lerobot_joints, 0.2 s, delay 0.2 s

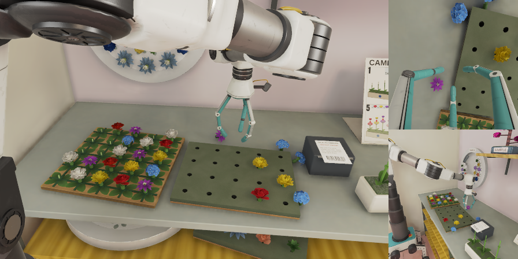R joints 62 45 -79 70 74 -75 -131, 633 -400 59, -1 0 -100, -92 40 1, 58, tips 0 -34 199, 31 18 200, -32 18 200. Torso joints 460. Base. Camera -250 -329 604, 85 7 -52, 9 -100 1
{"j1.pos": 62.0, "j2.pos": 45.2, "j3.pos": -79.2, "j4.pos": 70.3, "j5.pos": 74.3, "j6.pos": -74.7, "j7.pos": -130.9, "grip.pos": 33, "thumb_x.pos": 0.0, "thumb_y.pos": -34.3, "thumb_z.pos": 199.4, "index_x.pos": 30.6, "index_y.pos": 17.6, "index_z.pos": 199.6, "middle_x.pos": -32.2, "middle_y.pos": 18.3, "middle_z.pos": 199.7, "t1.pos": 460.4, "forward.pos": 0.0, "left.pos": 0.0, "turn_left.pos": 0.0}

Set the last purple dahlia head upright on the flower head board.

{"j1.pos": 65.6, "j2.pos": 36.5, "j3.pos": -77.3, "j4.pos": 62.3, "j5.pos": 73.5, "j6.pos": -79.0, "j7.pos": -112.6, "grip.pos": 32, "thumb_x.pos": 0.0, "thumb_y.pos": -34.5, "thumb_z.pos": 199.4, "index_x.pos": 30.7, "index_y.pos": 17.7, "index_z.pos": 199.5, "middle_x.pos": -30.5, "middle_y.pos": 17.2, "middle_z.pos": 199.8, "t1.pos": 460.4, "forward.pos": 0.0, "left.pos": 0.1, "turn_left.pos": 0.0}
